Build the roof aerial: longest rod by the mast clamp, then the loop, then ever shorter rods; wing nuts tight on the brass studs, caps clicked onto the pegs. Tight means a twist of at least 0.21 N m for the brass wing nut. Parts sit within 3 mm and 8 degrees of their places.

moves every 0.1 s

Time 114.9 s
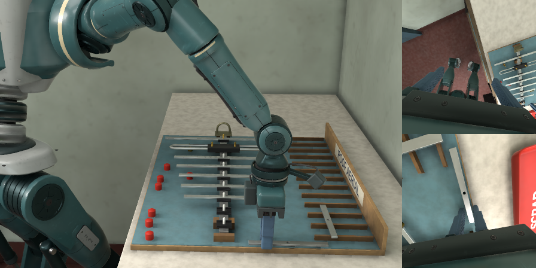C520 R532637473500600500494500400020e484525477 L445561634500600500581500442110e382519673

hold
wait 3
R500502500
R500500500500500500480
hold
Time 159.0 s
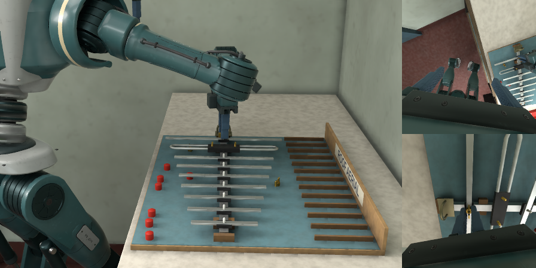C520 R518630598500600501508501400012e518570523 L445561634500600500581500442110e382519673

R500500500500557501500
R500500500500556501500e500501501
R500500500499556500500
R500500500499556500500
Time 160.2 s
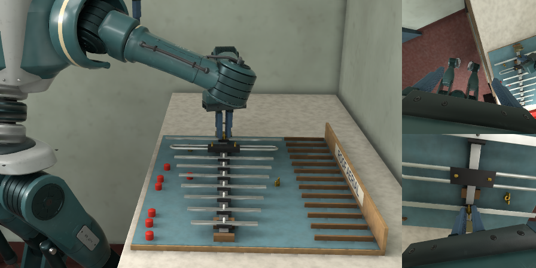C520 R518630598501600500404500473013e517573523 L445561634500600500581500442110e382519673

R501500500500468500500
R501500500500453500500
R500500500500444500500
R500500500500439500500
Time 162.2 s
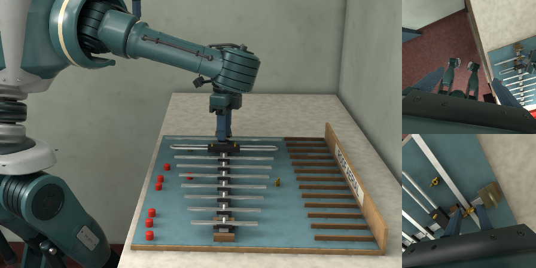C520 R518631598500600500529500596034e519566524 L445561634500600500581500442110e382519673

R500499501500439500500
R500500500500438500500
R500500500500438500500
R500500500500438500500
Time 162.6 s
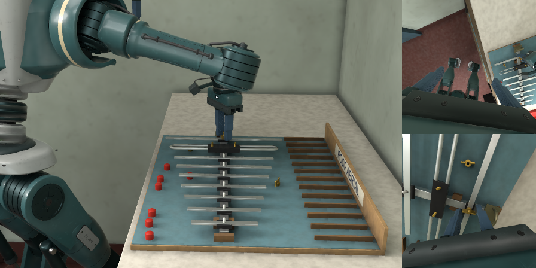C520 R518631598500600500444500583034e519565524 L445561634500600500581500442110e382519673

R500500500500440500500
R500500499500447500500
R500500499500457500466
R500500500500475500500
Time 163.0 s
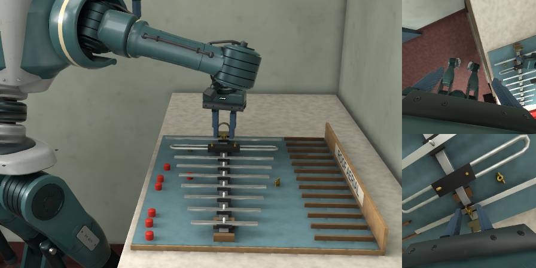C520 R518630598500600500402500522033e520564524 L445561634500600500581500442110e382519673

hold
hold
hold
hold
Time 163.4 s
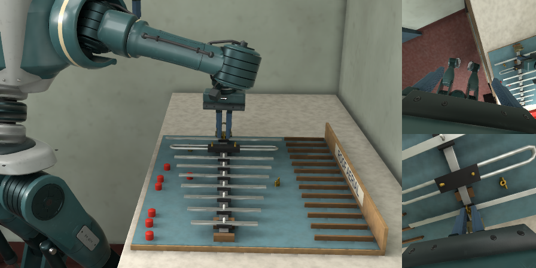C520 R518631598500600500401500514012e520564524 L445561634500600500581500442110e382519673

hold
hold
R500500500500514500500
R500500500500530500500e500499501
R500500500500545500500
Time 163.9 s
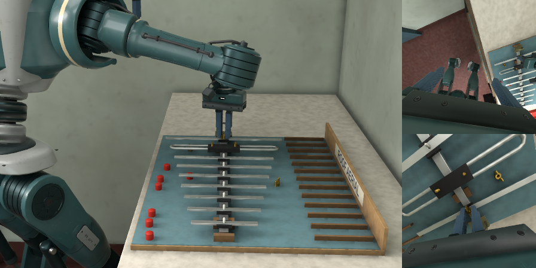C520 R518631598500600500409500541011e520564524 L445561634500600500581500442110e382519673

R500500500500552500500
R500500500500556500500
R500500500500557500500
R500500500500557500500
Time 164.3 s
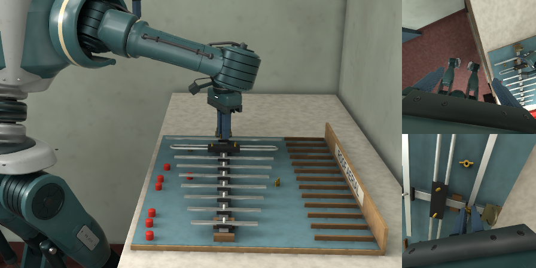C520 R518631598500600500466500594011e519565524 L445561634500600500581500442110e382519674

R501500500500557500500
R501500500500557500500
R501500500500557500500e500501501
R501500500500557500500
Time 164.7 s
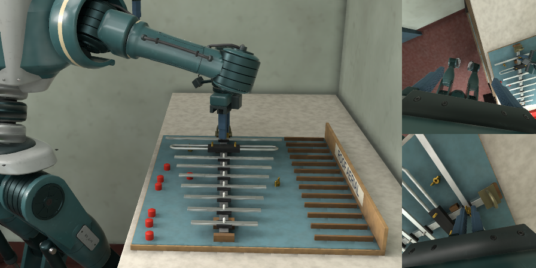C520 R518631598500600500545500589011e519567524 L445561634500600500581500442110e382519673

R501500500500558500500
R501500500500558500500
R501500500500557500500
R501500500500557500500
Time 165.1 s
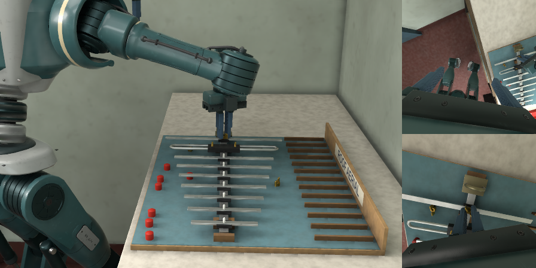C520 R518631598500600500593500538011e519568524 L445561634500600500581500442110e382519673

R501500500500557500500e500500500
R501500500500557500500
R501500500500557500500
R501501500500557500500
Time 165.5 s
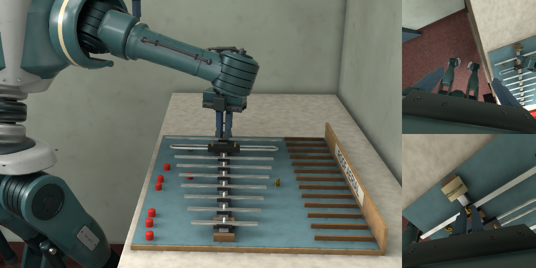C520 R518631598499600500591501458011e518568524 L445561634500600500581500442110e382519673

R501501500500557500500
R501501500499558500500
R501501500499556500500
R501501500500549500500
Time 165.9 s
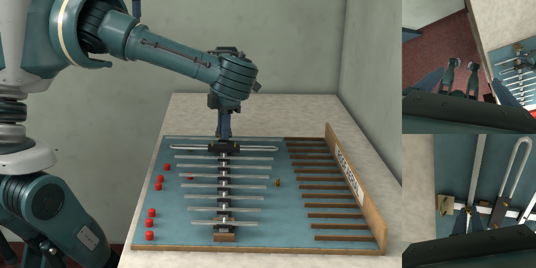C520 R518631598499600500524500403011e518570524 L445561634500600500581500442110e382519673

R500501500500541499500
R500501500500535499500
R501500499500531500500
R501500499500529500500
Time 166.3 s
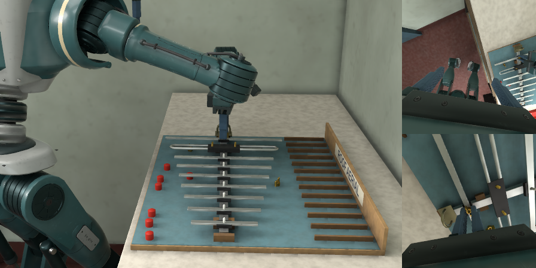C520 R518631598500600501475500403011e517571523 L445561634500600500581500442110e382519673

R500500500500529500500e500499500
R500501500500529500500
R500500500500529500500
R500500500500529500500
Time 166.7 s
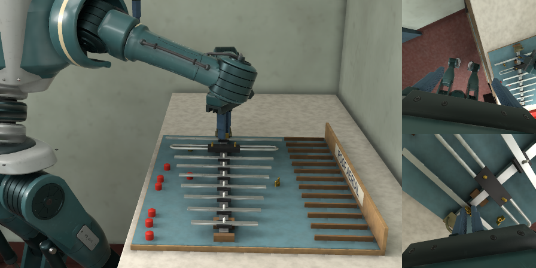C520 R518631598500600500438501421011e517571523 L445561634500600500581500442110e382519673

R500500500500529500500
R500500500500530501500
R500500500500529501500
R500500500500522500500
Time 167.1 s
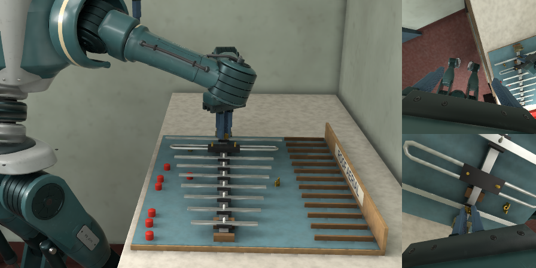C520 R518631598500600500415500448011e517572523 L445561634500600500581500442110e382519673

R500500500500515500500
R500500500500511500500
R500500500500511500500
R500500500500511500500
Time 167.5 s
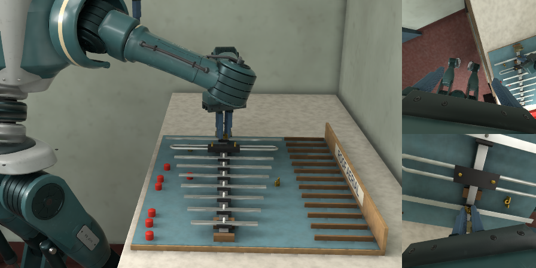C520 R518631598500600500407501463011e517573523 L445561634500600500581500442110e382519673

R500500500500510500500
R500500500500507500500
R500500500500497500500
hold
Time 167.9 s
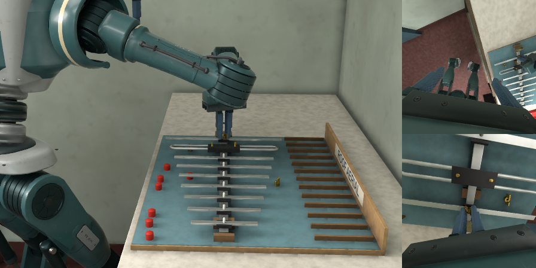C520 R518631598500600500405500468011e517573523 L445561634500600500581500442110e382519673

hold
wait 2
R500500500500500500512
hold
hold
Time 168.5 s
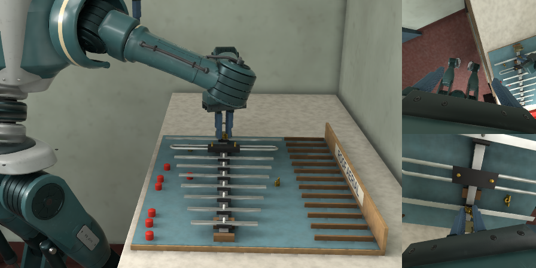C520 R518631598500600500405500467021e517573523 L445561634500600500581500442110e382519673

hold
hold
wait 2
R500497500
R500494500500498500500
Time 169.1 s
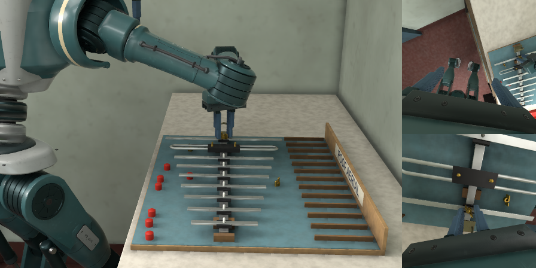C520 R518630598500600500406500467023e517573523 L445561634500600500581500442110e382519673

R499490500500494500500
R497488499500488500500
R494489498500479500500
R492492498500472500497
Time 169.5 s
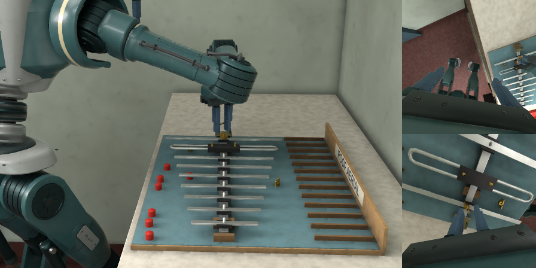C520 R516626598500600500415500447023e517571523 L445561634500600500581500442110e382519673

R491495498500466500500
R491497497500463500500
R490499497500461500500
R490499497500461500500
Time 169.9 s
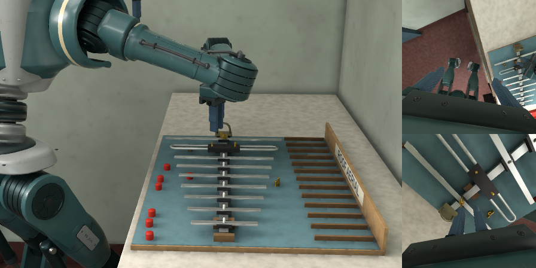C520 R512624596500600500454500411020e517570522 L445561634500600500581500442110e382519673

R490499497500461500500
R490499497500462500500
R490499497500461500500
R490500497500461500500
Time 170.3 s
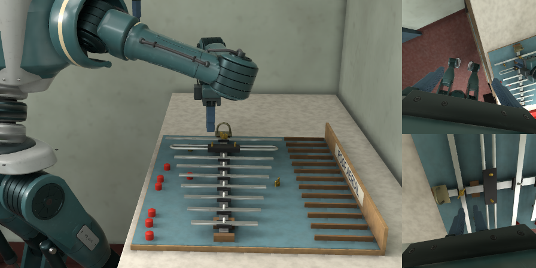C520 R509624595500600500501500400020e518569521 L445561634500600500581500442110e382519673

R490500497500461500500
R490500497500462500500
R491500497500462500500
R491500497500461500500
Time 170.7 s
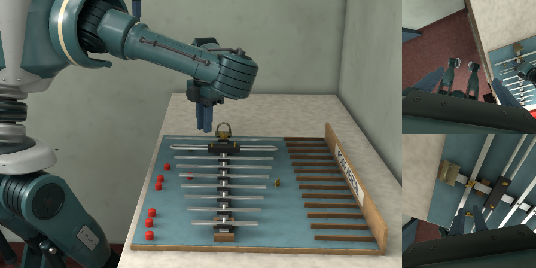C520 R505624594500600500554500416020e518568521 L445561634500600500581500442110e382519673

R490501497500461500500
R489502497500461500500
R489503497500461500500
R489505497500461500500
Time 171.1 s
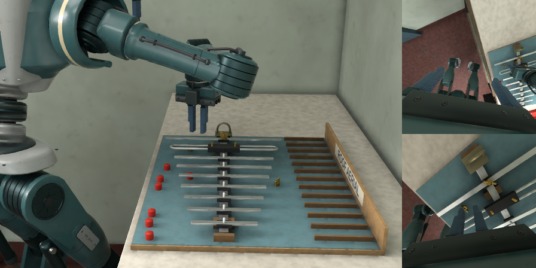C520 R500625593500600500593500464020e518568521 L445561634500600500581500442110e382519673

R489507497500463500500
R489509497500465500500
R491509498500471500500
R494509498500478500500
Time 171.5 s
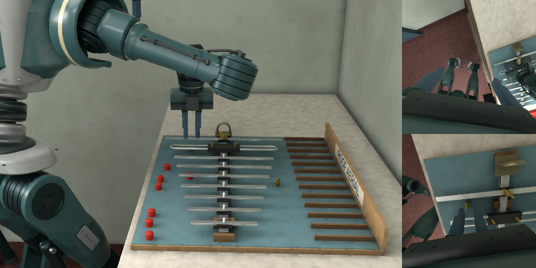C520 R496628592500600500600500506020e517569521 L445561634500600500581500442110e382519673

R497507499500487500500
R499505499
R499503500500499500500
hold
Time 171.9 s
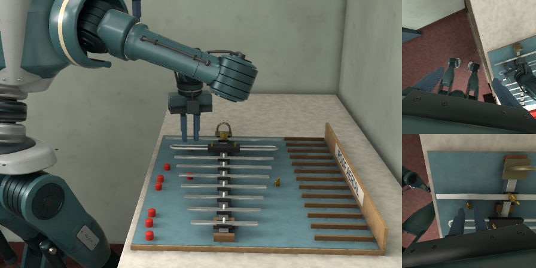C520 R495631592500600500598500518020e517570521 L445561634500600500581500442110e382519673

hold
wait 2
R500502500
R500504500
R500508499
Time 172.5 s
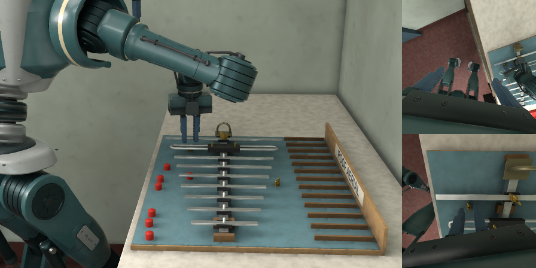C520 R495632592500600500598500517020e517570521 L445561634500600500581500442110e382519673

R500511499e501498499
R500512499
R500510500
R500508500
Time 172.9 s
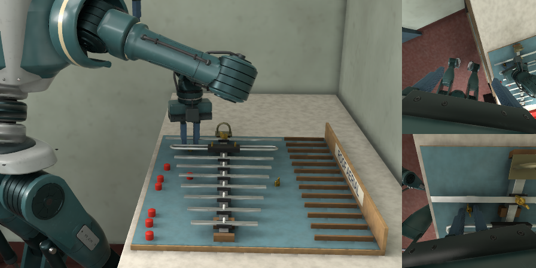C520 R495636591500600500598500517020e517570521 L445561634500600500581500442110e382519674

R500505501
hold
R500501500
hold
R500500499500500500480
